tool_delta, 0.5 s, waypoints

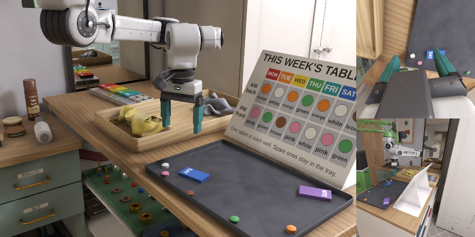R 9 352 918, 0 100 1, 89 0 -46, 82. Base. Camera 464, 0 34 94, 100 0 0

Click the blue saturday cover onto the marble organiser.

R439567552499499522500 B500500500
